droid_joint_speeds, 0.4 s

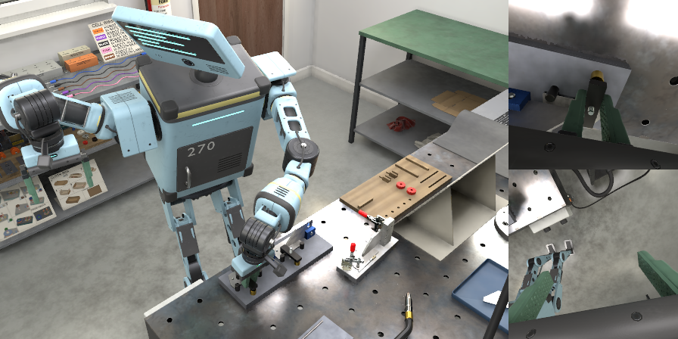R joints 26 122 12 98 126 -103 14, 337 -482 425, 0 0 -100, 0 -100 0, 110. L joints 96 -11 -88 47 89 -89 69, 501 -95 60, -19 -4 -98, 20 -98 0, 19. Torso joints 470. Base. Camera 1329 -505 1125, -71 37 -59, 48 88 -2

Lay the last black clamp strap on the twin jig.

[0.00, 0.00, 0.00, 0.00, 0.00, 0.00, 0.00, 0.00, -0.04, -0.02, -0.01, -0.05, -0.03, 0.03, -0.03, 1.00, 0.000, 0.000, 0.000, 0.000]
